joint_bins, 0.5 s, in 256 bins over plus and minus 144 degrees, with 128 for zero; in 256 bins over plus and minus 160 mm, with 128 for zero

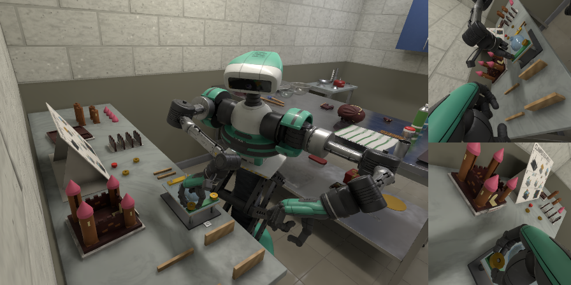R joints 111 -7 -101 70 85 -115 147, 495 51 91, 0 -1 -100, 25 -97 1, 25, tips 11 28 123, 24 67 125, 7 69 126, -11 43 56, -22 42 51. L joints 101 82 -78 88 133 -74 -87, 519 366 187, 39 -13 -91, -4 99 -16, 16, tips 17 -26 107, 17 -69 108, 6 -44 74, -10 -40 66, -21 -39 60. Torso joints 206. Base. Camera 987 482 658, -72 -53 -45, -61 79 7

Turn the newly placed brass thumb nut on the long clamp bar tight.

131 137 127 145 119 139 109 88 128 124 128 128 131 128 128 132 128 128 127 129 128 128 128 128 128 128 128 128 128 128 41 128 128 128 128 128 128 128 128 128 128 128 128 128 128 128 128 128 128 128
